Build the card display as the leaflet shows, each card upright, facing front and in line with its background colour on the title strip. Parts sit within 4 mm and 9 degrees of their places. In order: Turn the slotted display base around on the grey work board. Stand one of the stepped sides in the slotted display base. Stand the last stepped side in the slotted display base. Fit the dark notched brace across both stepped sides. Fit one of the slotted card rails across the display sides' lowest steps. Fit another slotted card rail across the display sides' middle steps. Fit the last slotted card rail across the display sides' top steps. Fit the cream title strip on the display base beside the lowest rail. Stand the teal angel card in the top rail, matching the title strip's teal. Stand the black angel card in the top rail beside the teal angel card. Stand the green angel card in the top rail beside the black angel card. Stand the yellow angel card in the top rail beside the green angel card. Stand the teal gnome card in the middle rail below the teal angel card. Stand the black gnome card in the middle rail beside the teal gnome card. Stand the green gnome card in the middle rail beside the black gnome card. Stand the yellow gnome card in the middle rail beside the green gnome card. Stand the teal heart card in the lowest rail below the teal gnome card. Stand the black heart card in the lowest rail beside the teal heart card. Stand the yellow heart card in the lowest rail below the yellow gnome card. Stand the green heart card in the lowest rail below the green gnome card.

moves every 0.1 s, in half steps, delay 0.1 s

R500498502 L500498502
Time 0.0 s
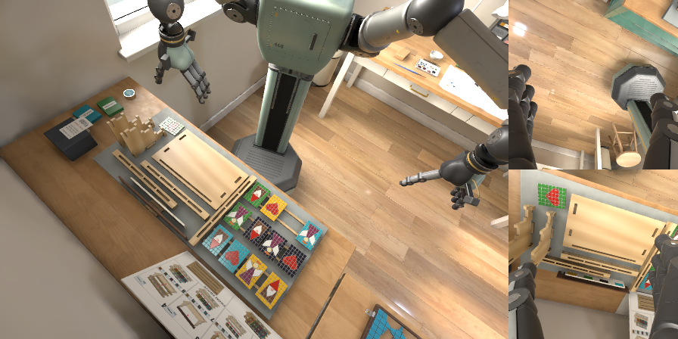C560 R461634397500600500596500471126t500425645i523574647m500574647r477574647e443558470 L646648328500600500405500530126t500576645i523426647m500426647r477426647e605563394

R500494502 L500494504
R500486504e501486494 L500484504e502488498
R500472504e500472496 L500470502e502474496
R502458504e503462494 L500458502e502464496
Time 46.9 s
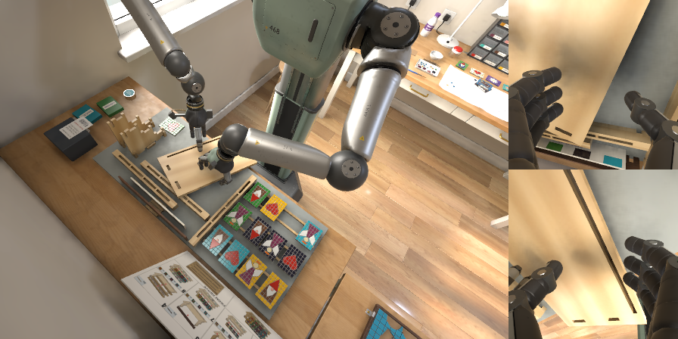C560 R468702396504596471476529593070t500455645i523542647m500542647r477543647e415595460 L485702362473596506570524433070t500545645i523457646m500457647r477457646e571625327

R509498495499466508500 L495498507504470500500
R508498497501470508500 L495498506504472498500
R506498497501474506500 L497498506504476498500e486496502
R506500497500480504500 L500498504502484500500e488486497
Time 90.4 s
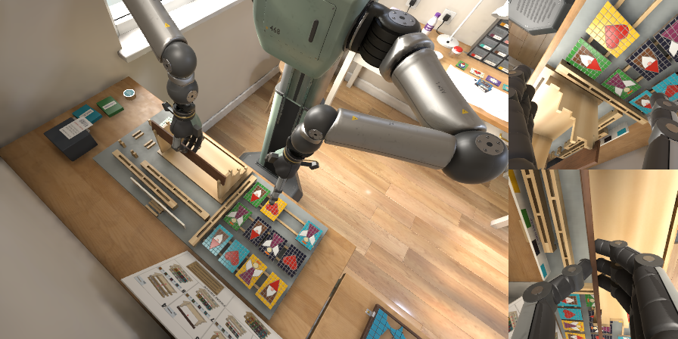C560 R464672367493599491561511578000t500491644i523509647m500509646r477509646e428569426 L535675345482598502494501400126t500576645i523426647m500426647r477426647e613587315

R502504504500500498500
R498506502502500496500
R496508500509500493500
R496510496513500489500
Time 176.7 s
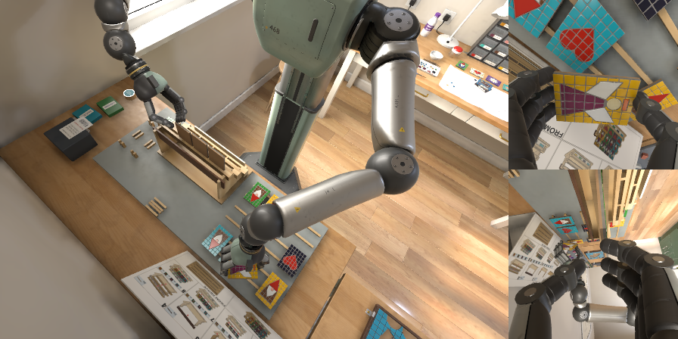C560 R456648374558568454566495575016t500482645i523516647m500516646r477517647e415583483 L512696282492598480600508498083t500552645i523452646m500452646r477452647e586606316

R537478404515502476500 L491478505488536497500
R537480404515502474500 L491476507488536497500
R537480404517502474500 L491474509488536497500
R535482405517502476500 L491476509488534497500
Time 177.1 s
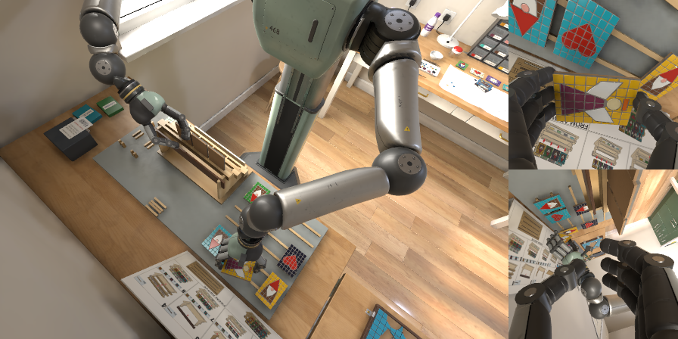C560 R464643352570561462563472572016t500482645i523516647m500516646r477517647e415583458 L510692283488596475595504470083t500552645i523452646m500452646r477452647e588603316

R535480403515502476500 L491476509486534496500
R537482404515502476500 L491476509486536496500
R535482405515502476500 L491474511486536496500
R535482409515502478500 L491472511487534494500
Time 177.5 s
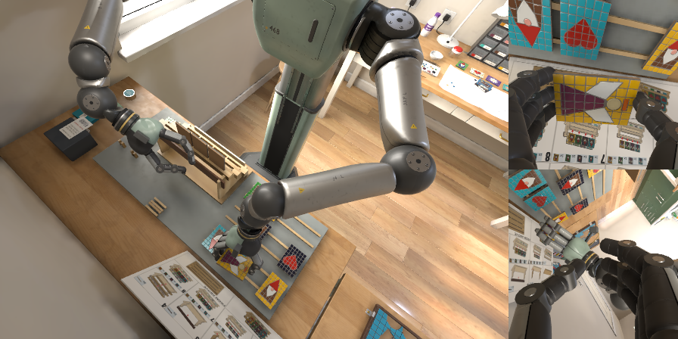C560 R472639331580551469556452567016t500482645i523516647m500516646r477517647e423586433 L507687284484594469584497446083t500552645i523452646m500452646r477452647e590600315

R529484427512502481500 L491474511487534494500
R520488450508502487500 L489474511487534494500
R511492475505502493500 L490472513485534494500e500480498
R503496494 L490470517485534494500
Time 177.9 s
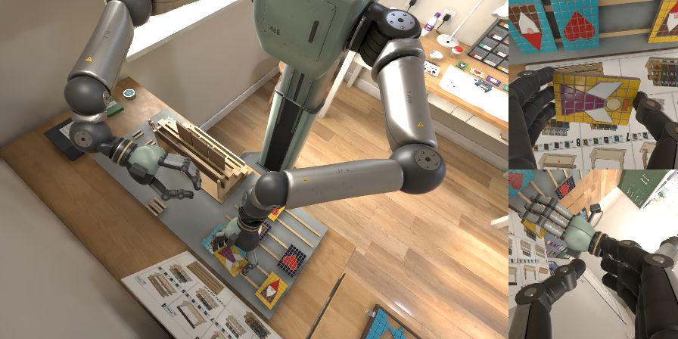C560 R478636314587541473549437561016t500482645i523516647m500516646r477517647e436588414 L505682286479591465566487426083t500552645i523452646m500452646r477452647e592597314

L488470517483534494500
R499498506 L488472515483532494500
L490470513483532494500
L492470513483532494500
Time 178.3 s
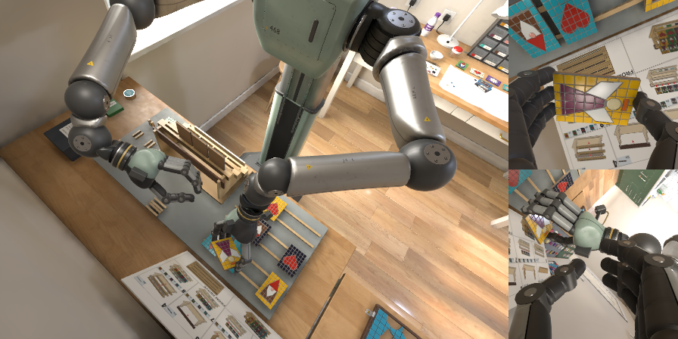C560 R478636313587540473548436560016t500482645i523516647m500516646r477517647e437588412 L502676288473587459545474414083t500552645i523452646m500452646r477452647e594593314

L492472515483532494500
L492470517483532492500
L492470519481532492500
L492468519481532492500
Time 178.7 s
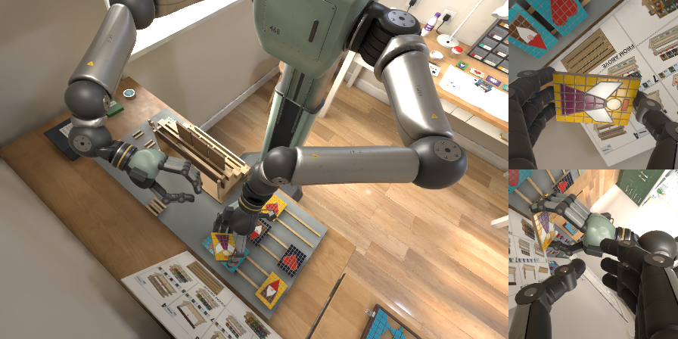C560 R478636313587540473548436560016t500482645i523516647m500516646r477517647e437588412 L500670291467583456521461411083t500552645i523452646m500452646r477452647e596589314

L494468519481530492500e502480502
L494468519479530494500e506482501
L494468519479530494500e508484501
L494466519479530492500
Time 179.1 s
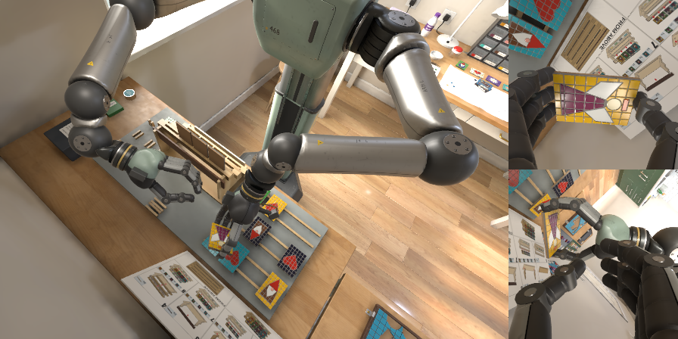C560 R478636313587540473548436560016t500482645i523516647m500516646r477517647e437588412 L499663295461578452498446416083t500552645i523452646m500452646r477452647e598586314

L498468520479530492500
L497468522477528491500
L495466524477528491500
L495466524477528491500
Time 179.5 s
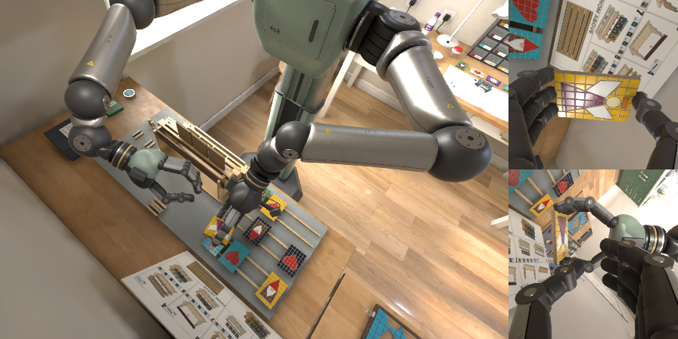C560 R478636313587540473548436560016t500482645i523516647m500516646r477517647e437588412 L498656298454572448476434429083t500553645i523452646m500452646r477452647e600582314

L497466524477528491500
L499466524475526491500
L499466524475526493500
L499466524477524493500
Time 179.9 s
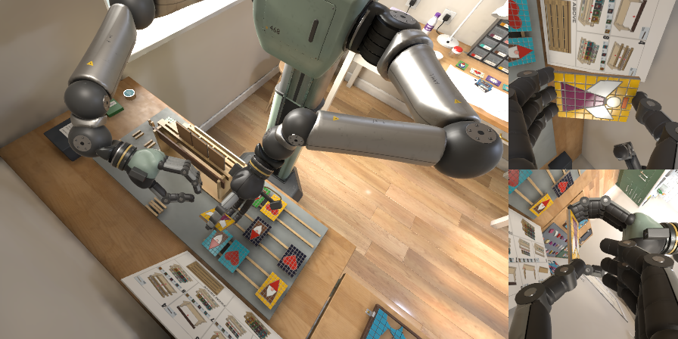C560 R478636313587540473548436560016t500482645i523516647m500516646r477517647e437588412 L497649303448566446458425449083t500553645i523452646m500452646r477452647e602579314

L499472522481520492500
L500480518485514494500
L499488510490508497500
hold
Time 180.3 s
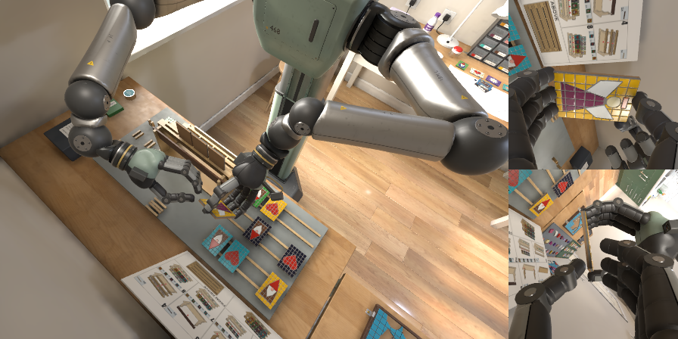C560 R478636313587540473548436560016t500482645i523516647m500516646r477517647e437588412 L497644307443561445448421468083t500553645i523452646m500452646r477452647e604577314

hold
L502498504
hold
hold
hold
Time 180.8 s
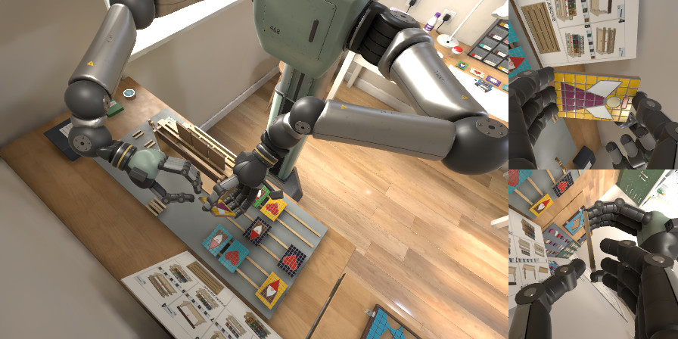C560 R478636313587540473548436560016t500482645i523516647m500516646r477517647e437588412 L497643307442560445447421470083t500553645i523452646m500452646r477452647e604577314

R499498506 L499498506
R499498508
hold
hold
hold
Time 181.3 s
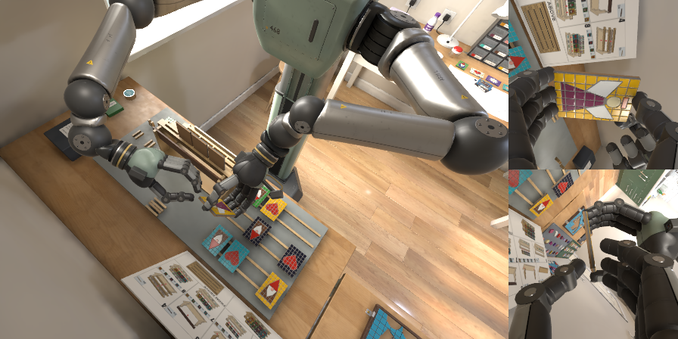C560 R478636313587540473548436560016t500482645i523516647m500516646r477517647e437588413 L496643307442560445447421470083t500553645i523452646m500452646r477452647e604577314

R512504499498500500500 L500498502
R523510495498498500500t500502500i500498500m500499500r500498500 Le496498500
R538518488496494498500t500504499i500498499r500497499
R548524485494492497500t500501500i500498500r500498500
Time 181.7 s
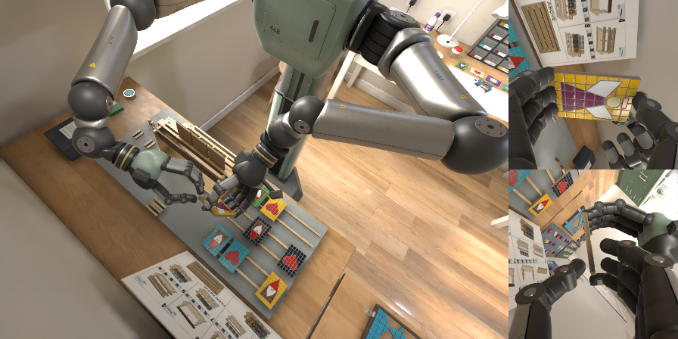C560 R480637312588540473548437561016t500482645i523516647m500516646r477517647e438589411 L496643307442560445447421470083t500553645i523452646m500452646r477452647e604576314

R546522489494494499500m500499500
R533514492496496500500t500502500m500499500r500498500
R518506498t500505500i500496500m500496500r500495500
R508502503i500495500m500496500r500494500
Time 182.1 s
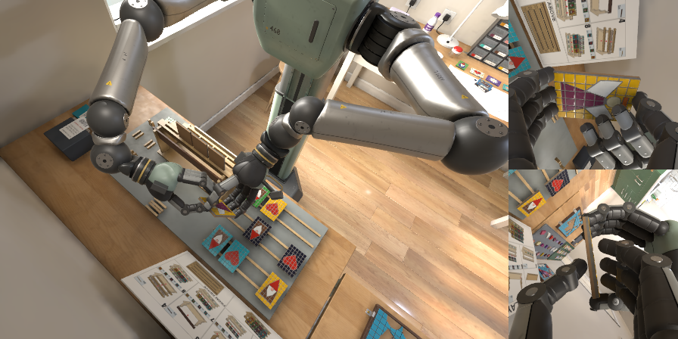C560 R489642309589538476544438566013t500484645i523515647m500515646r477514647e444593406 L497643307442560445447421469083t500553645i523452646m500452646r477452647e604576314

Rt500505500i500495500m500495500r500494500
Rt500499500i500495500m500495500r500494500
Rt500499500i500495500m500495500r500499500
Ri500499499m500495500 Lt500474498i500514500m500514500r500514499
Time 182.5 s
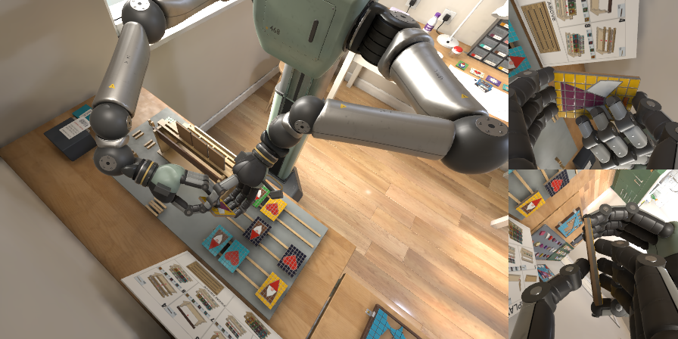C560 R490642309589538476544438566005t500487646i523510647m500510647r477509647e444593406 L496643307442560445447421470083t500552645i523452646m500452646r477452647e604576314

Rt500503499i500499499m500500499r500497499 L497498506t500491500i500505500m500505500r500505500
R499498506t500513495i500494498m500496498r500492497 L497498508t500501500i500499500m500499500r500499500
Rt500523488i500489495m500491495r500487494
R499498506t500528483i500485493m500486493r500484492 Lt500501500i500499500m500499500r500499500
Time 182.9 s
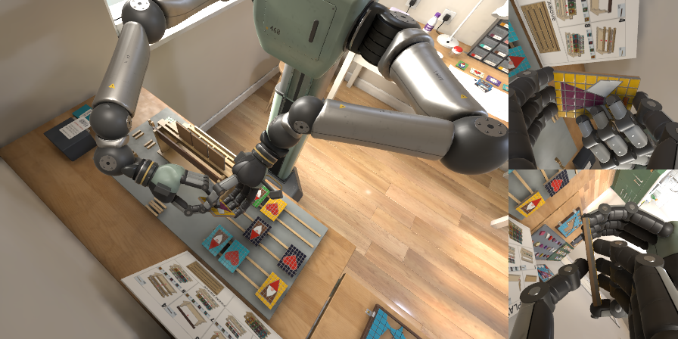C560 R490642309589538476544438566004t500487645i523508647m500508646r477508647e444593406 L496643307442560445447421470085t500554645i523451646m500451647r477451646e603576314

Rt500527484r500484492 Lm500499500r500499500
R499498506t500526485 L502498504t500502500i500497500m500497500r500497500
R493500507498500500500i500485493 L505494509t500505500i500494500m500494500r500494500
R483504510 L511492513502500498500m500495500r500495500
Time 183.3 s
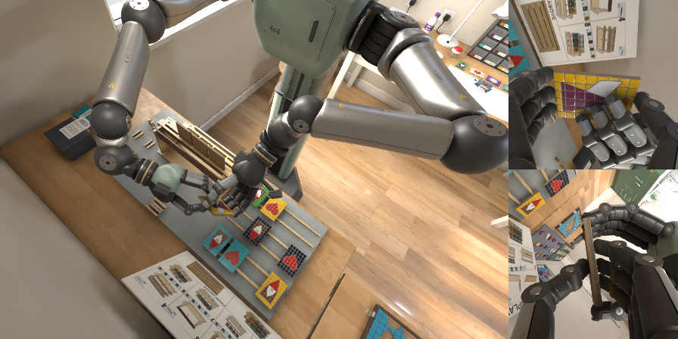C560 R490642309589538476544438566001t500489644i523508646m500508646r477507647e444593406 L496643308442560445447421470088t500556645i523450646m500449647r477449647e603576314

R462506518496500504500 L511504513507498495500t500502500
R440504527491500507500 L509524511513494489500t500499500i500499500
R421504539488500513500 L499550506520492484500
R408502548486498517500 L492570497524490481500e452512496
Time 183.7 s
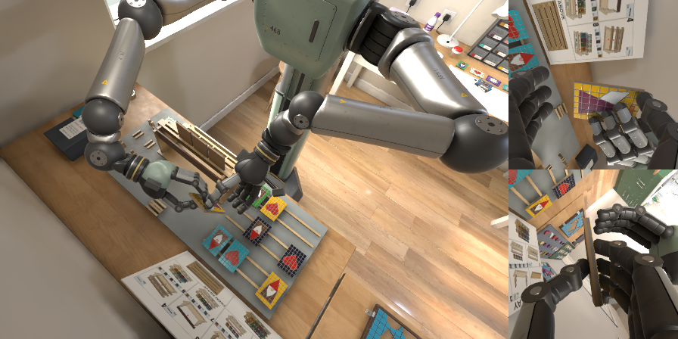C560 R482644312588540475545442568001t500489644i523508646m500508646r477507647e440592409 L499645310446565447444425464096t500558645i523445647m500445647r477445647e602575314

R405500555484498518500 L491582493529490477500e450514498
R410500562482500518500 L491584493529490477500
R416500569480500520500 L491582493529490477500
R423500576480498520500 L493582493529490477500
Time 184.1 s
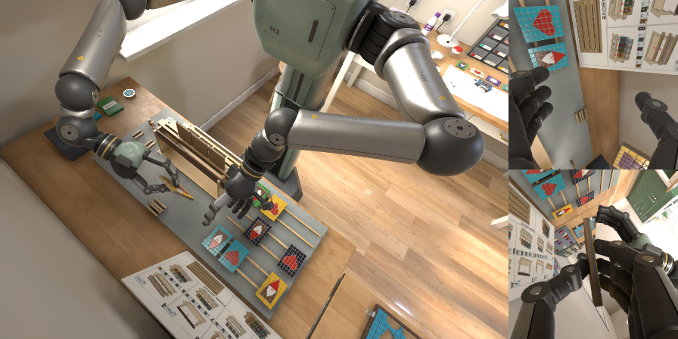C560 R461645323582548469552457574001t500489644i523508646m500508646r477507647e429587422 L497663308461583459437444446095t500558645i523445647m500445647r477445647e591579314

R432498585479498522500 L493584491529490479500
R441500590479498522500 L493584489529490479500
R453500597479498522500 L493582489529490477500
R462500602479498524500e471474613 L493584489529490477500
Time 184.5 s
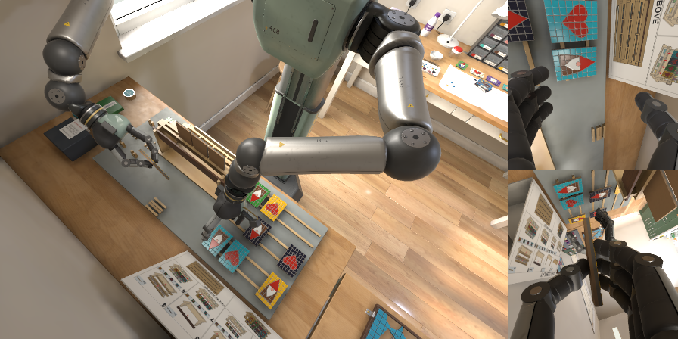C560 R445645340574555462557479580001t500489644i523508646m500508646r477507647e419581443 L495682306479595476434468432095t500558645i523445647m500445647r477445647e579587315

R475500608479500522500e482478621 L493582491527490479500
R490498608480498520500 L493574491522490482500
R500498609480498520500 L497556494518494486500
R510500610482498520500 L500536496511496491500
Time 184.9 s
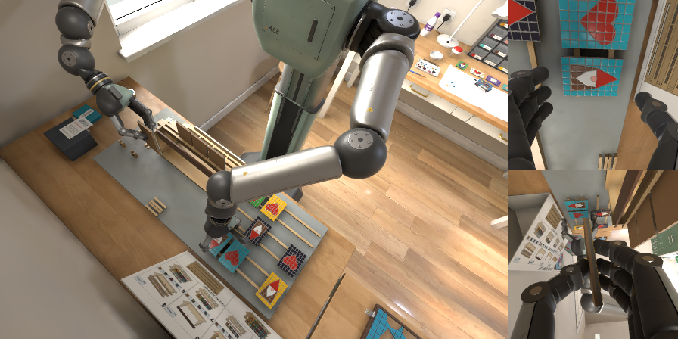C560 R439646363565560452558502581001t500489644i523508646m500508646r477507647e414577472 L493701304496600495436494423095t500558645i523445647m500445647r477445647e562597321

R520502607484498518500 L502516496504498496500
R525506601484498516500
R526524588486500515500
R524544569491500511500
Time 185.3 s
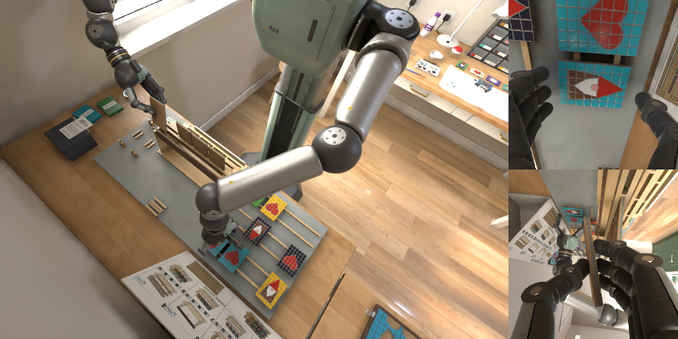C560 R441647386556561444556521580001t500489644i523508646m500508646r477507647e419581500 L492706303500600501438501422095t500558645i523445647m500445647r477445647e556601325

R517560544493498507500
R510562521496498504500
R507548507
R506528501500500502500
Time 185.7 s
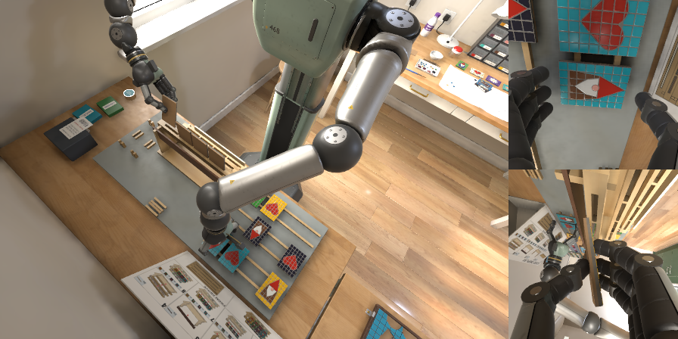C560 R445659397552561441554530579001t500489644i523508646m500508646r477507647e423586510 L493705303500600501438501422095t500558645i523445647m500445647r477445647e556601325

R504510498
hold
hold
hold
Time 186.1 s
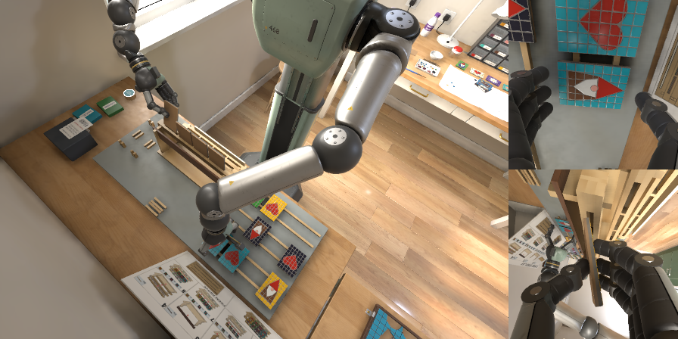C560 R445663397552561441554530579001t500489644i523508646m500508646r477507647e423587509 L493706303500600501438501422095t500558645i523445647m500445647r477445647e556601325

hold
hold
R504498498 L506500501
R504498496 L506500499
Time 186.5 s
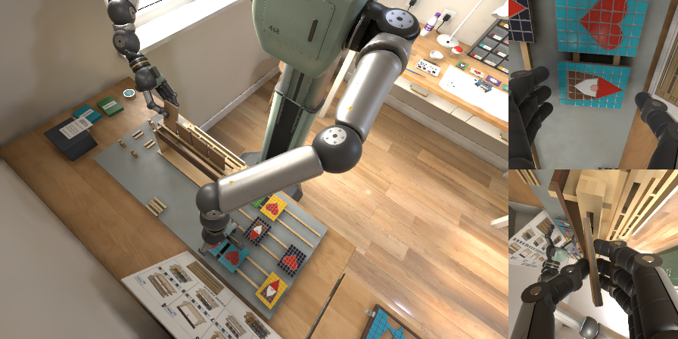C560 R445663397552561441554530578001t500489644i523508646m500508646r477507647e423587509 L492706303500600501438501422095t500558645i523445647m500445647r477445647e556601325

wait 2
L504498502
hold
R504498500 L504500500
R506502501502496498500 L504506500
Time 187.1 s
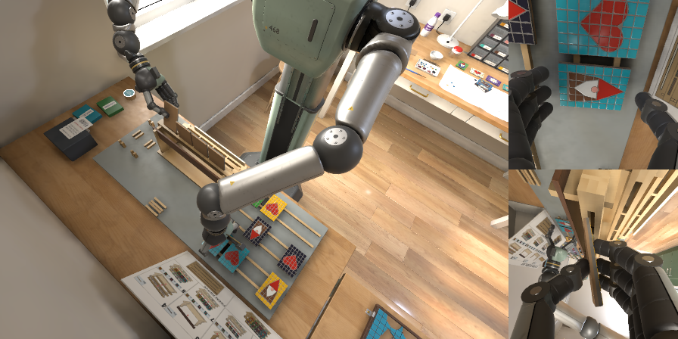C560 R445663396552561441554530578001t500489644i523508646m500508646r477507647e422587509 L493706303500600501438501422095t500558645i523445647m500445647r477445647e556601325

R506506501 L506516503
R504508500 L506524501502500500500
R504508502500498500500 L504526500
R503504508 L504518502500502500500
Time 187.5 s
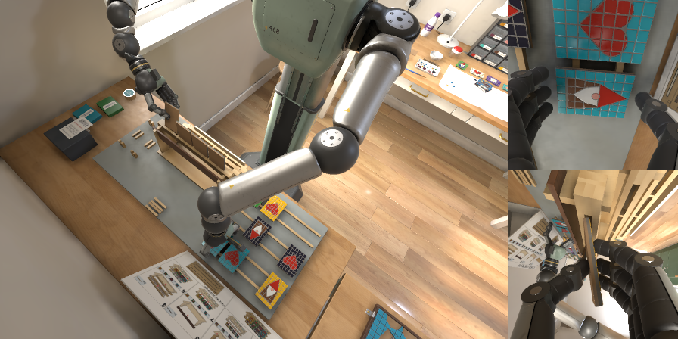C560 R445665396554562442553529580001t500489644i523508646m500508646r477507647e422586507 L493710303500600502438502422095t500558645i523445647m500445647r477445647e555603325

R503498508504498500500 L504510502t500496500i500503500m500503500r500503500
R502498498516498500500 L504504500t500494500i500505500m500505500r500505500
R501500490527498497500t500525486r500483492 L504502500i500505500m500505500r500505500
R504502486527500497500 Li500505500m500505500r500505500
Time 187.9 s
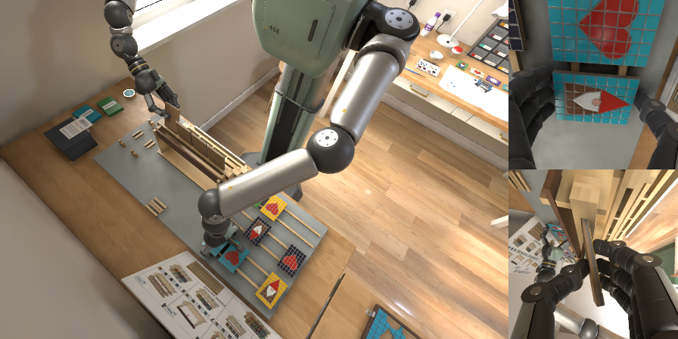C560 R445665396555565448552522583001t500489644i523507646m500508646r477508647e421586505 L493712303501600501437501422089t500554645i523448646m500448647r477448647e554605327

R505502489520500500500 Lt500502500i500505500m500505500r500505500
R503500494510500501500 Lt500494501
Lt500481500i500510500m500510500r500510500
Lt500468497i500514500m500514500r500514500
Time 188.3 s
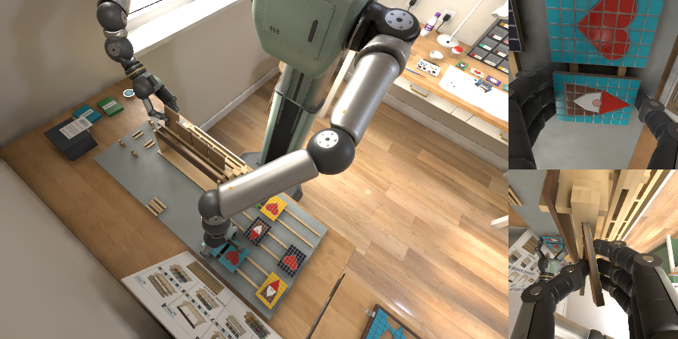C560 R445666394555571456552512585001t500489644i523507646m500508646r477508647e418583497 L493713303500600501437501422086t500554645i523451646m500451646r477451646e554605326

R504498500 L504500502t500468497i500514500m500514500r500514500
Lt500467495i500518499m500518499r500518499
hold
hold
Lt500467496
R504498502
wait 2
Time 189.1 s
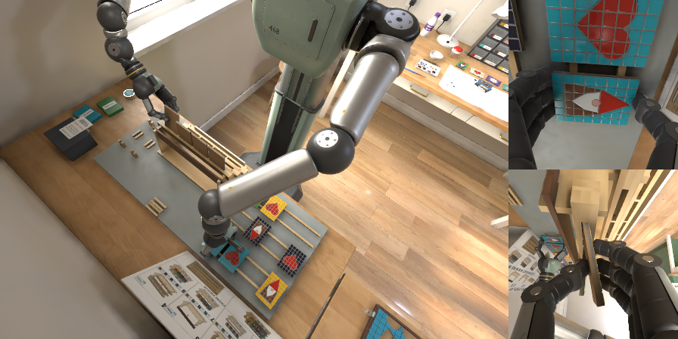C560 R445666394555571456552512585001t500489644i523507646m500508646r477508647e418583497 L493713303500600501437501422083t500552645i523451646m500451646r477451646e554605327

R501504494509504491500t500521489i500488494m500488495r500485493 L504488502
R497508488518508486500t500509496i500495498m500495498r500493497 L504474502498500502500
R497506490513510491500t500499500i500501500m500501500r500499500 L504452500491502507500
R498500496502512498500r500501500 L507432505486506513500
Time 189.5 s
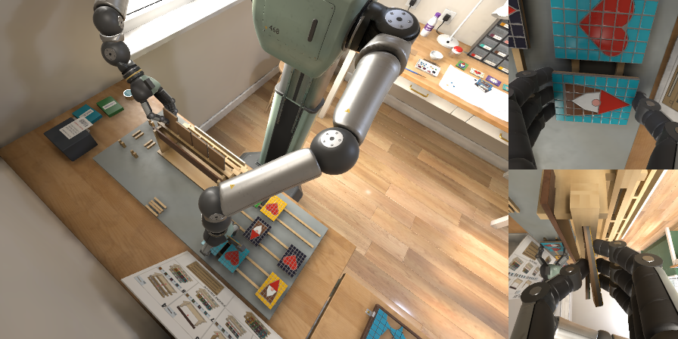C560 R444668393558570459555502583002t500488645i523508646m500508646r477508647e417583493 L493709303499600500437499423083t500552645i523451646m500451646r477451646e556604325

R502496500498514500500i500501500m500501500 L507416507480508516500e566446465
R502496502498514502500i500499500 L507412509476508519500e564446471
R500494502496512504500t500500499i500501500m500501500r500501500 L507414509473508521500e569452476
R500492502493510505500t500496500i500505500m500505500r500505500 L507414509473510523500e567458481
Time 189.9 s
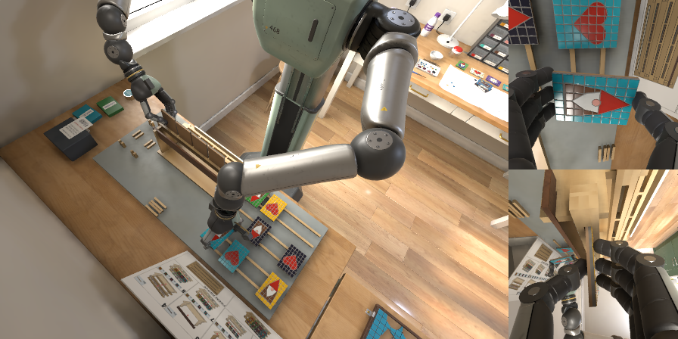C560 R444667393554570453563503577006t500486645i523509647m500509646r477509647e417584496 L494691304486598484434479428083t500552645i523451646m500451646r477451646e570593318

R495488506t500494500i500509500m500507500r500509499 L507414507471510523500e560460485
R493478509t500494500i500507500r500507499 L507412507471510523500
R491464511t500497500i500504500r500504500 L507414507473510523500
R493450509502500498500t500499500i500501500r500501500 L507416507473508521500
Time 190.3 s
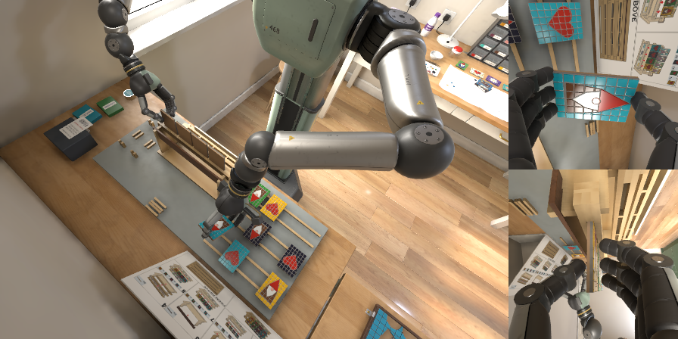C560 R442664394551570450566506575017t500481645i523516647m500516646r477516646e419584500 L495673306468588465435453441083t500551645i523451646m500451646r477451646e585583314

R513442493505500493500t500501500 L507414507471508521500
R537444472507500489500 L507414507471510523500
R558452448510500485500 L507418505473510523500
R570460432512502481500 L508426503476508519500e538482502
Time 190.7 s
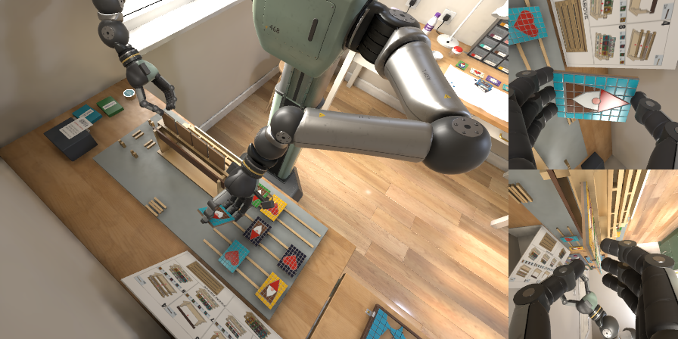C560 R446652391555568452566499575017t500481645i523517647m500516646r477517647e419582500 L496654307451572451441431457083t500551645i523451646m500451646r477451646e596578314

R573470424514502480500e480480407 L506446503480506514500e524484503
R569478421514502480500e483484401 L504464504487504509500
R564480415512502479500e492494392 L502480502493502505500
R558482412512500479500e497500389
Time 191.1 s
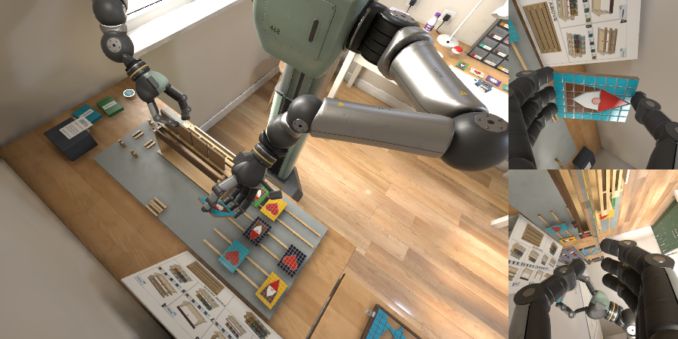C560 R462646373565564459565481573017t500482645i523517647m500516646r477517647e415578482 L496643307443561445447421469083t500551645i523451646m500451646r477451646e603575315

R553480407513500477500
R549482405513502477500
R541482404512502479500
R534480399512502479500 L502498504
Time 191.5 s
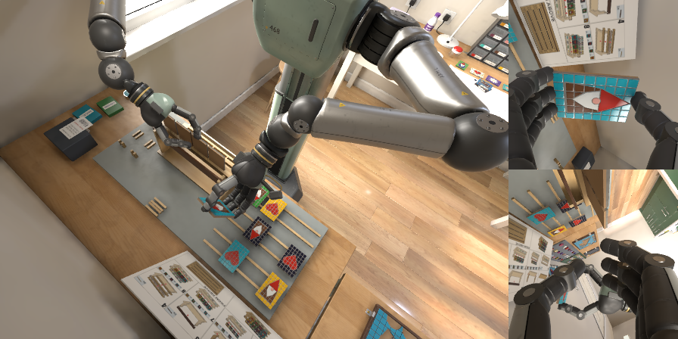C560 R473642353575556465561462570017t500482645i523517647m500516646r477517647e415580458 L496643307443560445447421469083t500551645i523451646m500451646r477451646e603575315

R526482396514502480500
R520482396514502480500
R514482397512502481500
R509484402510504481500
